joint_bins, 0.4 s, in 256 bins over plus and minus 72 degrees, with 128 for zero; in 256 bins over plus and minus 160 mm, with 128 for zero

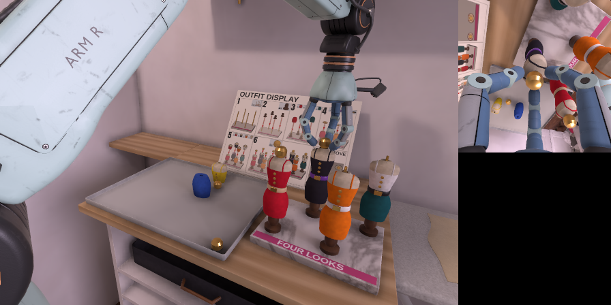R joints 43 32 69 4 75 164, 428 -391 212, -1 1 -100, -88 47 1, 33, tips 0 -25 147, 21 12 147, -21 12 147. Torso joints 303. Base. Camera -143 -244 385, 93 11 -36, 13 -99 3

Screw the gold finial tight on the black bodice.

128 128 128 128 128 46 63 128 128 128 128 128 128 128 128 128 128 128 128 128
